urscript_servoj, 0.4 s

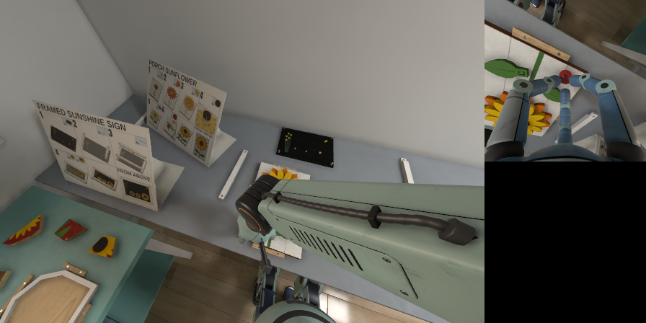R joints -54 -5 139 -15 39 -22, 161 231 56, 0 1 -100, 4 100 1, 16, tips 0 -16 145, 14 8 144, -13 8 144. Torso joints 117. Base. Camera 58 233 574, 53 18 -83, 32 -95 0
servoj([-0.9480, -0.0848, 2.4243, -0.2678, 0.6840, -0.3860])
rq_move(227)
set_thumb([0.000, -0.016, 0.145])
set_index([0.014, 0.008, 0.144])
set_middle([-0.013, 0.008, 0.144])
set_torso([0.117])
set_base([0.000, 0.000, 0.0000])

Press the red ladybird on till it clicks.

servoj([-0.9429, -0.0752, 2.4295, -0.2716, 0.6704, -0.3851])
rq_move(252)
set_thumb([0.000, -0.008, 0.142])
set_index([0.004, 0.001, 0.140])
set_middle([-0.003, 0.002, 0.140])
